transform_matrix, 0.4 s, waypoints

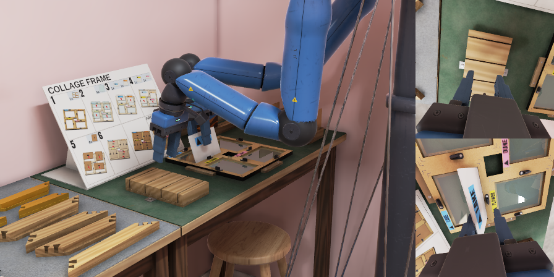R 486 64 71, -17 0 -99, -99 0 17, 36. L 425 298 106, 20 0 -98, -1 -100 0, 44. Base. Camera -549 1426 614, 57 -77 -30, -81 -59 -1
right matrix: -0.001 -0.985 -0.170 0.486 -1.000 0.001 -0.002 0.064 0.002 0.170 -0.985 0.071; gripper: 0.036
left matrix: 0.979 -0.007 0.203 0.425 -0.007 -1.000 0.000 0.298 0.203 -0.002 -0.979 0.106; gripper: 0.044
base: 0.000 0.000 0.000

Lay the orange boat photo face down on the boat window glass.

right matrix: -0.010 -0.985 -0.170 0.549 -1.000 0.010 0.000 0.065 0.002 0.170 -0.985 0.034; gripper: 0.044
